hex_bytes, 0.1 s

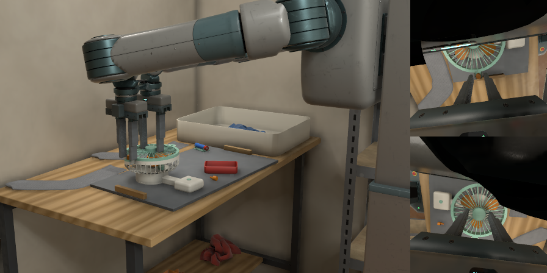R -166 449 1625, 0 100 0, -80 0 60, 58. L -230 453 1542, 0 100 0, 80 0 -60, 32. Base. Camera 569, 0 25 97, 100 0 0

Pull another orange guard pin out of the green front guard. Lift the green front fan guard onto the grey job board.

800800800800800800D29800800800800800800FE3800800800
